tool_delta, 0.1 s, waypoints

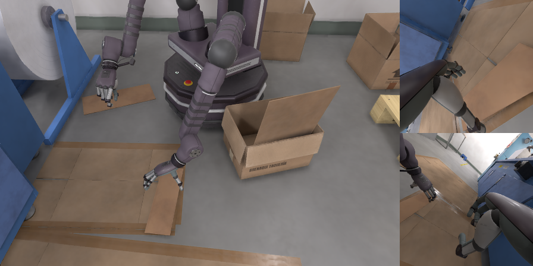R -373 738 910, -4 97 -25, -3 -25 -97, 27, tips 15 12 122, 15 72 122, 6 35 80, -9 32 71, -22 32 63. L -149 992 654, -7 94 -34, 99 3 -11, 114, tips 15 30 134, 21 -116 137, 4 -116 137, -12 -117 133, -29 -117 114. Camera 1081, 0 71 71, 100 0 0

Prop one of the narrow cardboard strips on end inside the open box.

R500499499500498500499t500500500i500499500m500500500r500500499l500500499 L514501538500500500500t500501500i500500500m500499499r500500499l500500500
